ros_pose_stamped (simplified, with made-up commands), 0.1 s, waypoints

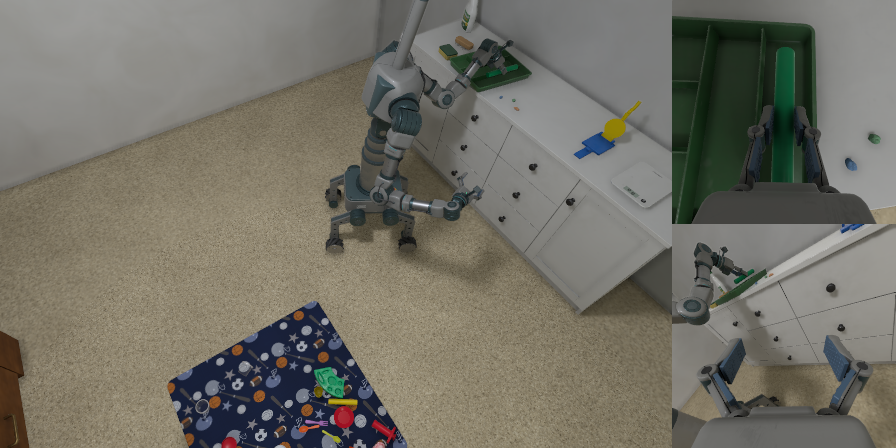R 398 -309 229, 62 78 -7, 69 -59 -43, 96. L 679 389 321, 63 24 -74, 37 -93 1, 25. Base. Camera -268 -1479 1608, 2 57 -82, 100 -3 1
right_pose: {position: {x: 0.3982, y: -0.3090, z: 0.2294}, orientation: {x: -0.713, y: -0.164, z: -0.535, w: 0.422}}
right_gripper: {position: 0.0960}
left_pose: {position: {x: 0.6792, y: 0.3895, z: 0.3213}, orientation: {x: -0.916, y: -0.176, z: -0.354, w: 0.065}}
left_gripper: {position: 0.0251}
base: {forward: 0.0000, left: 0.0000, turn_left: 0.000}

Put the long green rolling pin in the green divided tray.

right_pose: {position: {x: 0.3983, y: -0.3091, z: 0.2299}, orientation: {x: -0.713, y: -0.165, z: -0.535, w: 0.422}}
left_pose: {position: {x: 0.6789, y: 0.3899, z: 0.3065}, orientation: {x: -0.915, y: -0.182, z: -0.355, w: 0.067}}
left_gripper: {position: 0.0003}
base: {forward: 0.0001, left: 0.0003, turn_left: 0.001}
